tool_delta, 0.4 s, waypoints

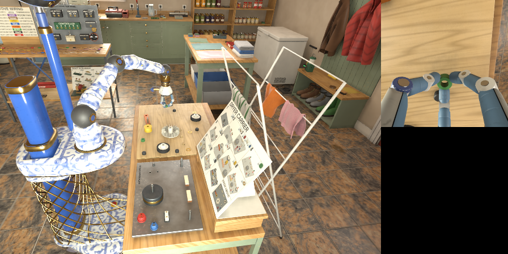R -142 786 1437, 0 100 0, 48 0 88, 18, tips 0 -16 146, 15 9 146, -15 9 146. Base. Camera 837, 2 56 83, 100 -4 0

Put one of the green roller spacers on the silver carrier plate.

R406390476500500521485t500511495i486492492m515492492 B500500500
